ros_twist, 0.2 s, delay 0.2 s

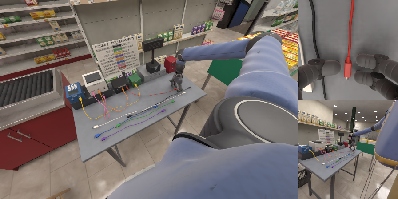R 598 -734 9, -1 -8 -100, 98 -22 1, 22, tips 0 -23 159, 15 21 160, -15 21 160. Base. Head -36 50. Camera 118 -57 785, 52 -38 -77, -59 -81 0

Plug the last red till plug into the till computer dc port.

twist: {linear: {x: 0.000, y: 0.000, z: 0.000}, angular: {x: 0.00, y: 0.00, z: 0.00}}
gripper: {position: 0.014}
thumb: {thumb_x: 0.000, thumb_y: 0.017, thumb_z: -0.015}
index: {index_x: 0.000, index_y: -0.020, index_z: -0.010}
middle: {middle_x: 0.000, middle_y: -0.023, middle_z: -0.012}
cmd_vel: {linear: {x: 0.000, y: 0.000}, angular: {z: 0.00}}
head: {pan: 0.00, tilt: 0.00}
